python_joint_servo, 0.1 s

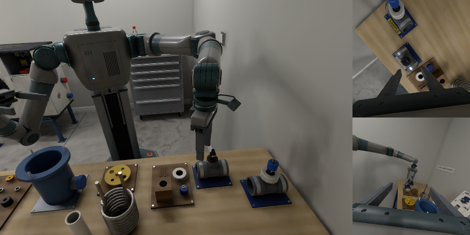R joints 4 29 42 138 -71 82 -31, 426 -286 292, 53 84 -7, 84 -52 14, 128. L joints 97 26 -100 62 -82 86 77, 765 230 139, 0 0 -100, 66 -75 0, 68. Torso joints 712. Base. Camera 1167 -31 568, -78 32 -53, 41 91 -5
right.servo_j([0.075, 0.515, 0.736, 2.406, -1.243, 1.425, -0.533])
right.gripper.move(0.128)
left.servo_j([1.686, 0.454, -1.749, 1.087, -1.426, 1.503, 1.344])
left.gripper.move(0.068)
torso.move(0.712)
base.move(0.000, 0.000, 0.000)

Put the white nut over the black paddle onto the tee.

left.servo_j([1.660, 0.436, -1.773, 1.160, -1.434, 1.449, 1.886])
left.gripper.move(0.070)
